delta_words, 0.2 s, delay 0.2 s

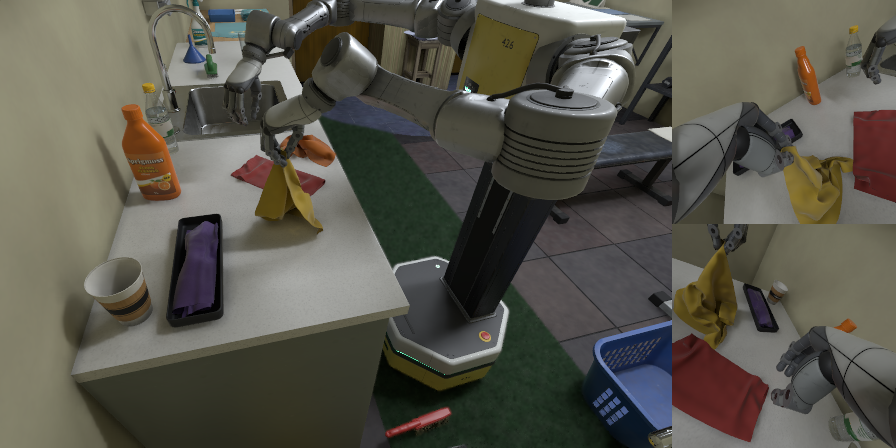R -233 421 921, -3 100 -5, -50 -5 -86, 28, tips 15 29 134, 25 73 135, 7 73 135, -11 73 131. L -99 376 651, -6 98 18, 99 3 16, 0, tips 18 -47 133, 26 -60 136, 6 -57 134, -11 -54 132. Base. Camera 1505, 2 66 75, 100 -3 0

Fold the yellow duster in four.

R right 0t500500500r500500500 L left 13 up 36 away 19 tipaway 3 cw 2 tipleft 1t501484493i497512495m501503499r500500500
